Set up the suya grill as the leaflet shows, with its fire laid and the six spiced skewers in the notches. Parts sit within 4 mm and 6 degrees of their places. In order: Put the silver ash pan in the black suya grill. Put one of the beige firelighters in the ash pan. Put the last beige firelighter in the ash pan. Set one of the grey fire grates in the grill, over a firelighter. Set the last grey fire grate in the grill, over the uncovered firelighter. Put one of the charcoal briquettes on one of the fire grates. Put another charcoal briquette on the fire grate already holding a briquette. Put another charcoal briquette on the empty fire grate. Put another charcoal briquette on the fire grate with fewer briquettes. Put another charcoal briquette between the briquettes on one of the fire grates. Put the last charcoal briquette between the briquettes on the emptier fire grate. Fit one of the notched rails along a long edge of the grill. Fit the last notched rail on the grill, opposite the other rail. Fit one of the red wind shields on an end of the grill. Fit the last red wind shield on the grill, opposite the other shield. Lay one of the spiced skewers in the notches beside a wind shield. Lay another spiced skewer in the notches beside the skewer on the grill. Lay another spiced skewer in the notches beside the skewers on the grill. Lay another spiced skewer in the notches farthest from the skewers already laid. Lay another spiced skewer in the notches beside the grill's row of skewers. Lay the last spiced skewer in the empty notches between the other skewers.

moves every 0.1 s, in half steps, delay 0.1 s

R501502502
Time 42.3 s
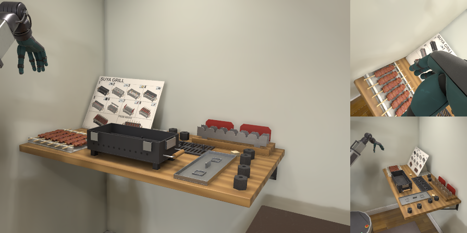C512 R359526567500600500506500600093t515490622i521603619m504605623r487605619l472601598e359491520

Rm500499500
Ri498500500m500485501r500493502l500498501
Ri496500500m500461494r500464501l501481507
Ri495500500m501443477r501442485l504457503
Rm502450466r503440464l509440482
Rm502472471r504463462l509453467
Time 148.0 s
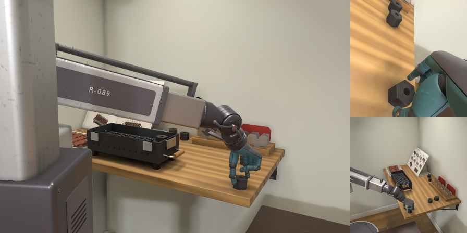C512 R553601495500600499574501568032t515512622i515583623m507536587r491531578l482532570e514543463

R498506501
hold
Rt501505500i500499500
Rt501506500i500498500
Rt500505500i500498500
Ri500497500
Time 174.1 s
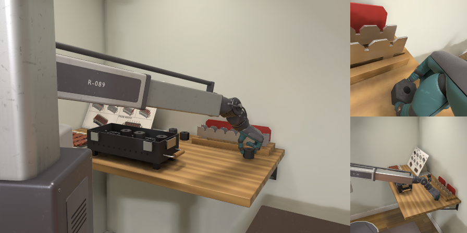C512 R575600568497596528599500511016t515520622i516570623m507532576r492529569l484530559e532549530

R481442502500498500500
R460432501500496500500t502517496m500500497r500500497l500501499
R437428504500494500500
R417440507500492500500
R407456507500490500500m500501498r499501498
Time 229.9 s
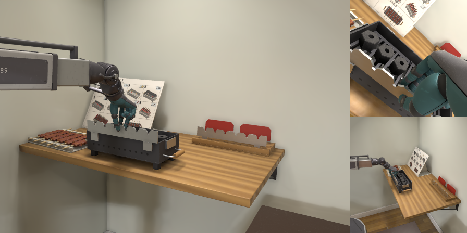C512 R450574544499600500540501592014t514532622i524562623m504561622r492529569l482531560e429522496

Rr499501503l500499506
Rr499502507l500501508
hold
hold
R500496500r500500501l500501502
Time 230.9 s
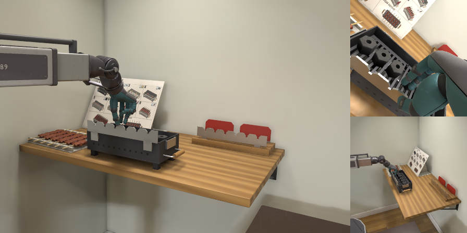C512 R450568544499600500540500592019t515531622i524565623m506565622r491532578l482532570e429518496

hold
hold
R500502500
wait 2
B505495500
B513487500
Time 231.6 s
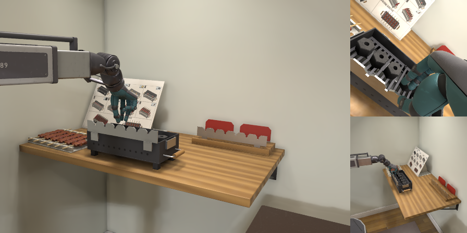C512 R450566544499600500540500592020t515531622i524565623m506565622r491532578l482532570e430516496

B522479500
B530471500
B537464500
B542460500
B544458500
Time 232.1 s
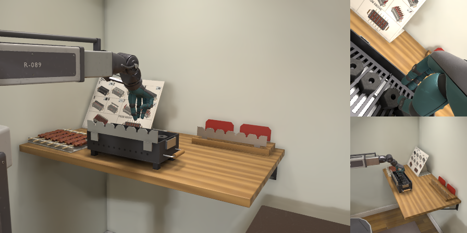C512 R467566559499600500540500592020t515531622i524565623m506565622r491532578l482532570e444516508

B544457500
B543458500
B540462500
B535467500
B527474500
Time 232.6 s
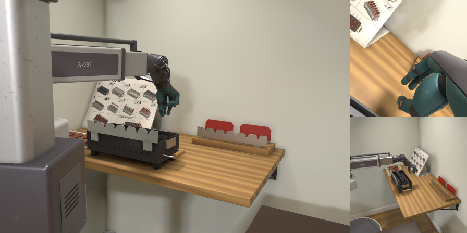C512 R490567580499600500540501592020t515531622i524565623m506565622r491532578l482532570e468516530

B518482500
B510491500
hold
hold
hold
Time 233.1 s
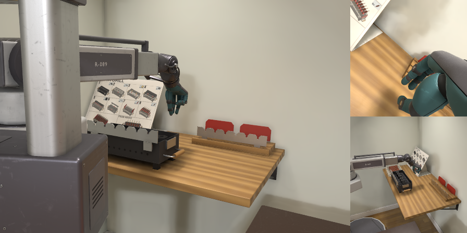C512 R497566586499600500540501592020t515531622i524565623m506565622r491532578l482532570e477516538

hold
R510498503
R525494506
R550496512
R572500517500502500500
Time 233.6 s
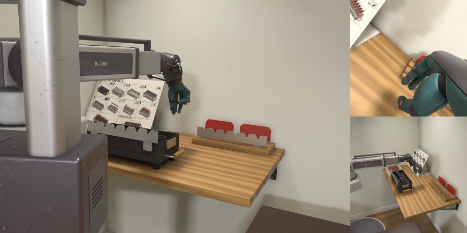C512 R501565587499600500540501592020t515531622i524565623m506565622r491532578l482532570e479515539

R587508521
R592516524500502500500
R597520523500504497500
R597520523500504497500
R597522523
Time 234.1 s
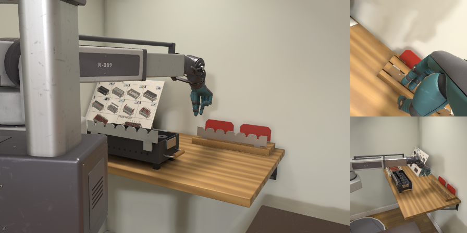C512 R526568593499600500542501591020t515531622i524565623m506565622r491532578l482532570e500517546

R597524523502504499500
R597526523
R591528523
R584532520500502497500
R569536517
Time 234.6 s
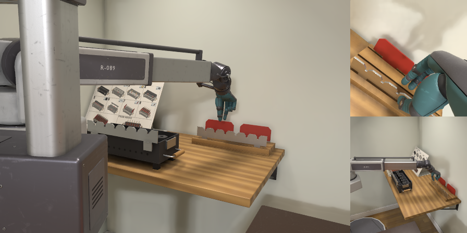C512 R552575599499600500544500590020t515531622i524565623m506565622r491532578l482532570e524522554

R543534510
R519528505500502500500
R504516502
R500506500
hold
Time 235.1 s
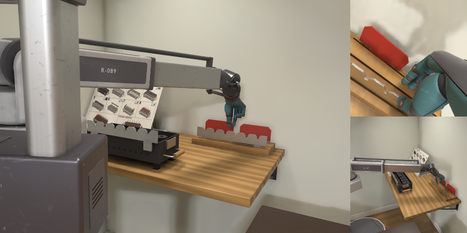C512 R560581601499600500545501589020t515531622i524565623m506565622r491532578l482532570e534528557

hold
R500512500502500499500
R502524499
R500536497499502498500
R500540500
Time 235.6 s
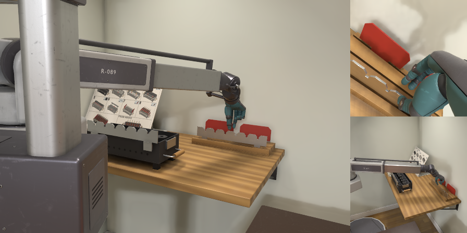C512 R560584600500600500546500589020t515531622i524565623m506565622r491532578l482532570e534531556

R498534501
R500526500
R500514500
hold
hold
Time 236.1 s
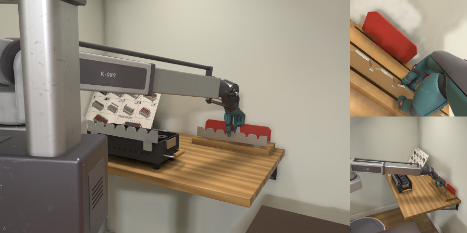C512 R560591600501600500546500589020t515531622i524565623m506565622r491532578l482532570e534537557

Rt500503500i500497500m500498500
Rt500504500i500496499m500496500
Rt500504500i500495499
Rt500504500m500496500
Rt500503500i500499500m500496500
Rt500503500m500496500
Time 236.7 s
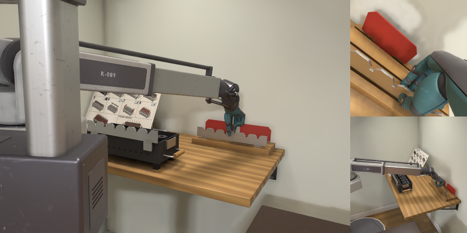C512 R560591600501600500546500589009t515536622i524560622m506561623r491532578l482532570e534537557

Rt500504500m500496500
Rt500504500m500496500
Rt500504500m500496500
Rt500499500m500496500
Rm500501500
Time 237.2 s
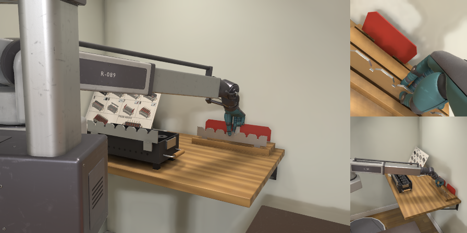C512 R560591600501600500546500589004t515539622i524560622m506556623r491532578l482532570e534537557

hold
Ri500501501
Rt501506498m500495499r500500499l501500500
Rt501512495i499498499m500492497r500499496l501499497
Rt502515494i499495499m500491496l502499496
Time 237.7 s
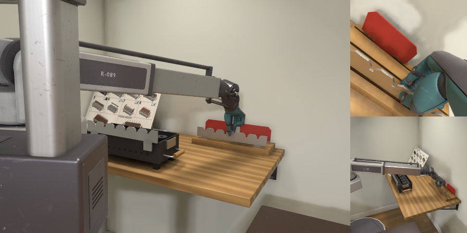C512 R560591600501600500546500589004t515539622i524561623m506555623r491532578l482532570e534537557

Rr500499496
Rm499491496r500499496l502500496
Rt501513495i500498499m498489495r500499496l502500496
Rm498488495r500499496l501499496
Rr500499496l501499496
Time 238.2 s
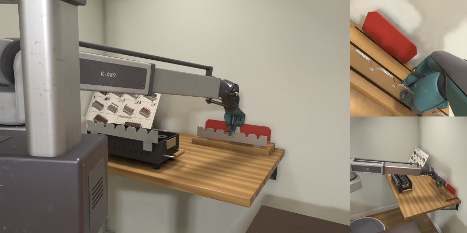C512 R560591600501600500546500589000t516541621i523557622m506555623r492530572l484531563e534537556

R498496501
R500484500r500499496l500500497
R500470500
R500460500t502514494r500500496
R492452499r500500496l500501499
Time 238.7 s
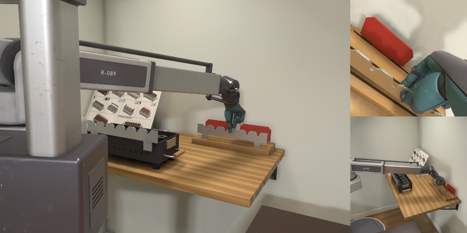C512 R560586600501600500546500589000t515541621i523557621m506555624r492528568l483530558e534534556

R482446496
R460450491
R429456484t500513494i499495499m499491495r500500497l501500500
R408462480
R399470478m500493497
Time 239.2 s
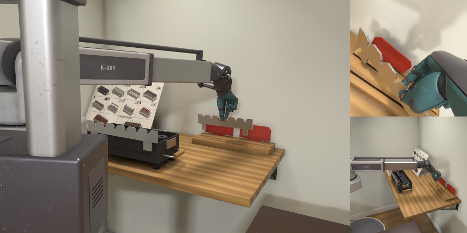C512 R549573598501600500546500589000t517541622i523559622m505552622r492528564l483531557e525522554

R396476477
R394480478
R394480478t498513495m499492496
R394480478500498503500
R396480477
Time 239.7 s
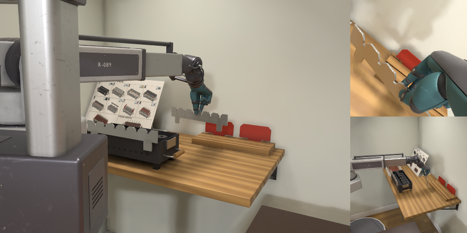C512 R520566592501600500546499589000t517541622i523559622m506553623r492528564l483531556e498516546

R396480477
R396480477497500502500
R394482478
R393482477
R394484478
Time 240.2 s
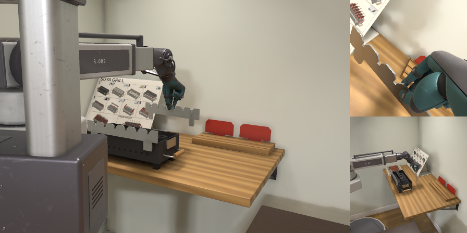C512 R491561585500600499546501589000t517541622i523559622m505553623r492528564l483531556e473511538

R403490480
R411500481t497513494
R435510488
R465520494
R489520499
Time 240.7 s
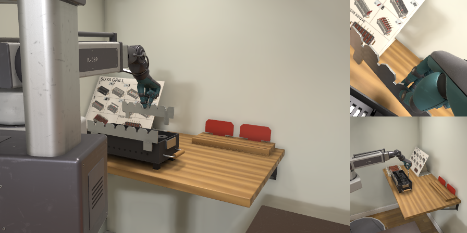C512 R469560580500600499546501589000t516541622i523558622m505553623r492528564l483531556e451510531

hold
hold
hold
hold
R500500500501490502500
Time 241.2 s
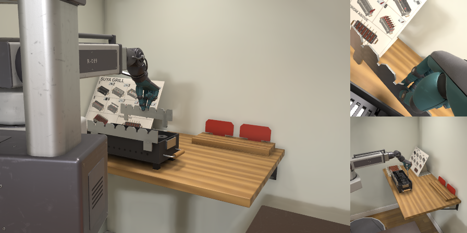C512 R468562580500600499546501589000t516541622i523559622m505553623r492528564l483531556e450512531

R500500500504480502500
R503498500506474501500
R504498499507470502500
R503498498505472503500
R502498499505478503500t496512494m500491495
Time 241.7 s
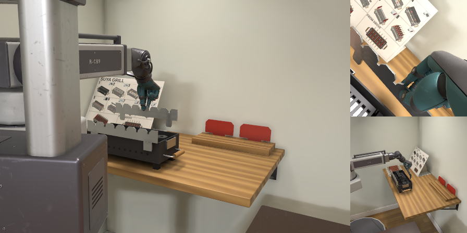C512 R469561580498600503526498597000t516541622i523558622m505553623r492528564l483531556e455512528

hold
hold
R503502500500500500500
hold
R500500500
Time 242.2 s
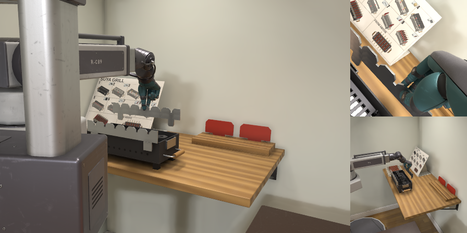C512 R469561580497600505518496598000t515541622i523558622m506553623r492528564l483531556e458513527

hold
R500506500501502502500
R499510498503504500500
R499512498503504500500
R499512498
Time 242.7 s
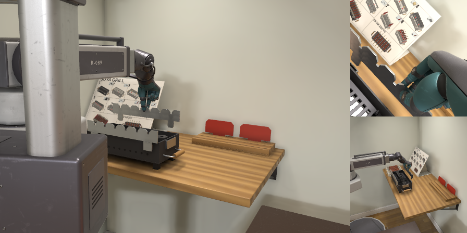C512 R468562580496600506520495598000t515541622i523558622m506553623r492528564l483531556e458514527

R502510499
R500508500
R500508500
R500510500
R499508498
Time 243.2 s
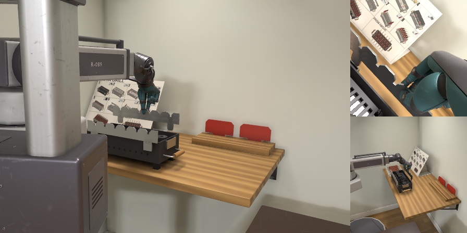C512 R468565579496600506521495598000t515541622i523558622m506553623r492528564l483531556e457516526

R498506497
R498504494
R498504494
R498502494
R496502495
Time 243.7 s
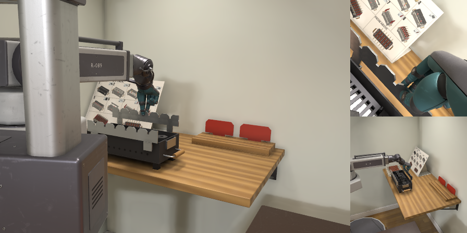C512 R468566578496600506521495598000t515541622i523558622m506553623r492528564l483531556e457517525

R496504495
R498506497
R500510500
R501512502
R502512503
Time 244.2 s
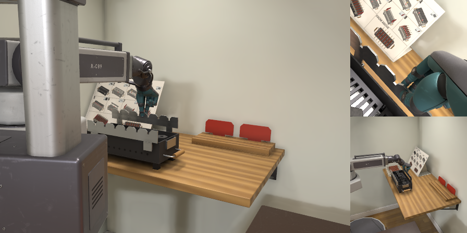C512 R467568577496600506521495598000t515540622i523558622m506553623r492528564l483531556e456518524

R502510503
R502510503
R502512503
R500512503
R500510503
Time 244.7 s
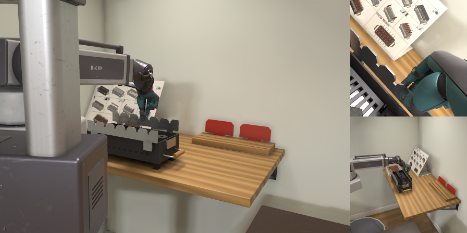C512 R468571578496600506521495598000t515540622i523558622m506552623r492528564l483531556e457521525

R501510502
R500512500
R500512500m500492496
R500508500
R500500500
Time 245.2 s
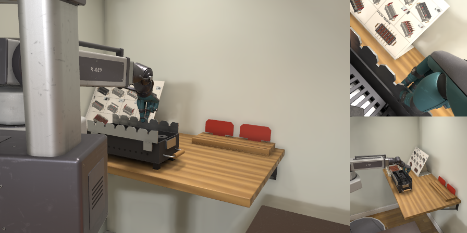C512 R468574578496600506521494598000t515541622i523558622m506553623r492528564l483531556e457523525

hold
hold
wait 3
R501502502t497511496i499497499m499494497l500500501
Rt499505499i500499500m500497499r500500499
Rt500499500i500501500m500501500r500500501l501500500
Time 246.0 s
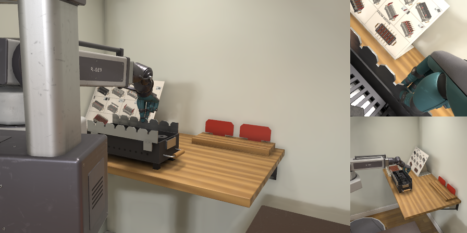C512 R468574578496600506521495598000t515540622i523558622m506553623r492528564l483531556e457523525

Rr500500501l501500500
R500504500i500501500r500500499
Rt499499500i500501500m500501500r500500499
Rt500498500i500502500m500502500
Rt499493499i500507500m500508499r500500503l500500502
Rm500509499l499500508
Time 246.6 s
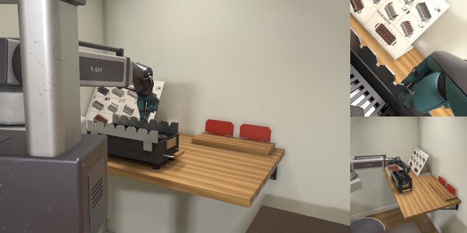C512 R468574578496600506521495598005t515538622i523560622m507555623r492528564l483531556e457523525

Rt500495500i501505501r499502508l499500507
Rr499501506l499501509
Ri501499500l500501507
Ri500498500m500500501r500501503l500502506
Ri500498500r500501503l501501502
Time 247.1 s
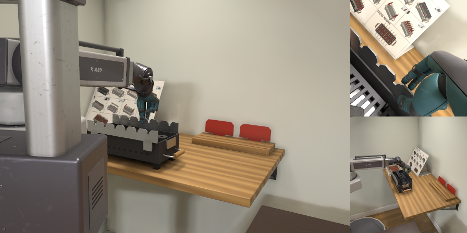C512 R468574578496600506521495598019t515531622i524566623m507564622r492529573l482531566e457523525

Ri500498500r500501503l501501502
Rl500501502
R501494502
R501482502r500501501
R503470500l501500501
